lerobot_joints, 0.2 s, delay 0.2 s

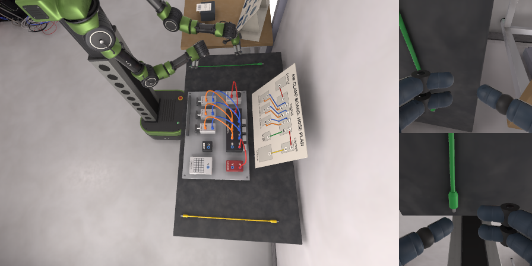R joints -30 7 92 44 -94 125, 375 55 878, -32 -2 -95, 12 -99 -2, 24, tips 0 -21 129, 12 20 130, -12 20 131. L joints -11 26 63 -36 -77 -70, 697 158 863, 35 -15 -93, 6 99 -14, 24, tips 0 21 130, 12 -20 131, -12 -20 130. Torso joints 700. Base. Camera 597 -849 2014, -12 33 -94, 99 5 -11
{"right_j1.pos": -29.5, "right_j2.pos": 6.9, "right_j3.pos": 91.9, "right_j4.pos": 44.4, "right_j5.pos": -94.5, "right_j6.pos": 124.8, "right_grip.pos": 19, "right_thumb_x.pos": 0.0, "right_thumb_y.pos": -21.4, "right_thumb_z.pos": 129.4, "right_index_x.pos": 11.5, "right_index_y.pos": 20.2, "right_index_z.pos": 130.3, "right_middle_x.pos": -11.5, "right_middle_y.pos": 20.2, "right_middle_z.pos": 130.5, "left_j1.pos": -10.6, "left_j2.pos": 26.1, "left_j3.pos": 63.3, "left_j4.pos": -35.6, "left_j5.pos": -77.4, "left_j6.pos": -69.8, "left_grip.pos": 19, "left_thumb_x.pos": 0.0, "left_thumb_y.pos": 20.6, "left_thumb_z.pos": 129.6, "left_index_x.pos": 11.5, "left_index_y.pos": -20.4, "left_index_z.pos": 130.7, "left_middle_x.pos": -11.5, "left_middle_y.pos": -20.2, "left_middle_z.pos": 130.5, "t1.pos": 700.5, "forward.pos": 0.0, "left.pos": 0.0, "turn_left.pos": 0.0}

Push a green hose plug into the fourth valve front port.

{"right_j1.pos": -31.8, "right_j2.pos": 7.8, "right_j3.pos": 88.0, "right_j4.pos": 41.1, "right_j5.pos": -93.1, "right_j6.pos": 126.3, "right_grip.pos": 19, "right_thumb_x.pos": 0.0, "right_thumb_y.pos": -21.6, "right_thumb_z.pos": 130.1, "right_index_x.pos": 11.5, "right_index_y.pos": 20.8, "right_index_z.pos": 130.1, "right_middle_x.pos": -11.5, "right_middle_y.pos": 20.3, "right_middle_z.pos": 131.1, "left_j1.pos": -11.5, "left_j2.pos": 29.4, "left_j3.pos": 56.7, "left_j4.pos": -40.4, "left_j5.pos": -75.9, "left_j6.pos": -69.1, "left_grip.pos": 19, "left_thumb_x.pos": 0.0, "left_thumb_y.pos": 20.6, "left_thumb_z.pos": 129.6, "left_index_x.pos": 11.5, "left_index_y.pos": -20.8, "left_index_z.pos": 130.4, "left_middle_x.pos": -11.5, "left_middle_y.pos": -20.1, "left_middle_z.pos": 130.7, "t1.pos": 700.5, "forward.pos": 0.0, "left.pos": 0.0, "turn_left.pos": 0.0}
